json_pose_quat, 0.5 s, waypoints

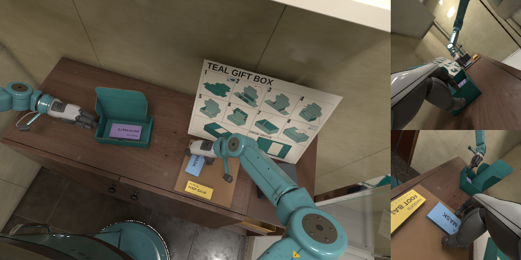R 478 -201 22, 0 0 -100, 12 99 0, 39, tips 15 9 124, 15 84 125, 7 43 74. L 467 188 55, 8 -51 -86, -12 85 -52, 13, tips 15 -27 125, 16 -66 125, 7 -43 74. Base. Camera 211 -199 797, 43 5 -90, 28 -96 8
{"right": {"position": [0.478, -0.201, 0.022], "rotation": [0.002, -0.063, -0.998, -0.001], "gripper": 0.039, "thumb": [0.015, 0.009, 0.124], "index": [0.015, 0.084, 0.125], "middle": [0.007, 0.043, 0.074]}, "left": {"position": [0.467, 0.188, 0.055], "rotation": [0.023, -0.071, 0.960, -0.268], "gripper": 0.013, "thumb": [0.015, -0.027, 0.125], "index": [0.016, -0.066, 0.125], "middle": [0.007, -0.043, 0.074]}, "base": [0.000, 0.000, 0.000]}

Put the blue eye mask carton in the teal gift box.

{"right": {"rotation": [0.001, -0.063, -0.998, 0.000], "gripper": 0.031, "thumb": [0.015, 0.015, 0.124], "index": [0.015, 0.076, 0.125]}, "left": {"position": [0.465, 0.190, 0.046], "rotation": [0.020, -0.072, 0.963, -0.258], "gripper": 0.000, "index": [0.017, -0.054, 0.122]}}
